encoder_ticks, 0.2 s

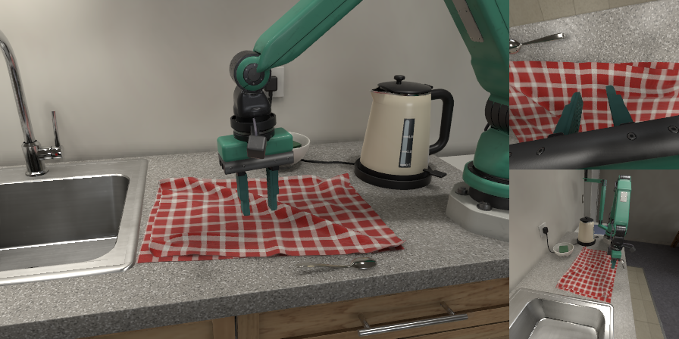R joints -46 31 98 55 86, 327 339 85, -4 -4 -100, 64 77 -6, 36. Camera -6 842 400, 52 -76 -38, -83 -56 -1
1524,2404,3158,2669,3026,36

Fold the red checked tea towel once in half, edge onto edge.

1536,2508,2988,2717,2840,36
